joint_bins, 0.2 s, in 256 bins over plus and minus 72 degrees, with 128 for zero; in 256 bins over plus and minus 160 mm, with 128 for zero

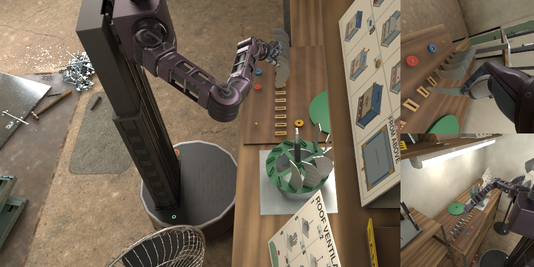R joints 76 50 -92 125 47 -46 -3, 465 -50 161, 49 -7 -87, 15 99 0, 0, tips 12 32 105, 15 42 105, 6 38 54, -8 35 49, -18 34 44. Torso joints 759. Base. Camera 379 -1284 1356, -13 62 -77, 98 -2 -18

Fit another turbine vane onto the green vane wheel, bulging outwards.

134 142 130 133 138 128 124 0 128 128 128 128 128 128 128 128 128 128 128 128 128 128 128 128 128 128 128
